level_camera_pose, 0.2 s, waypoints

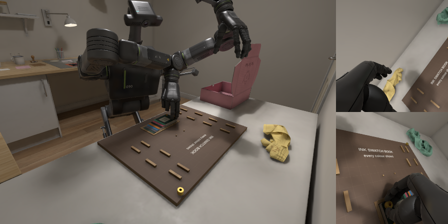R 38 317 663, 0 100 0, 0 0 -100, 8, tips 11 35 124, 25 57 125, 6 59 125, -9 40 58, -21 40 52. L 215 54 653, 0 100 0, -47 0 88, 96, tips 15 12 123, 21 -106 124, 4 -106 125, -13 -107 122, -28 -104 102. Camera 1121, 2 42 91, 100 -4 0
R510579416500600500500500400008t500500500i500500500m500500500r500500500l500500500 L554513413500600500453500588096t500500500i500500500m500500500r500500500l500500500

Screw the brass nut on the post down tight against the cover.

R510579416500600500520500402010t500499500i500500499m500502500
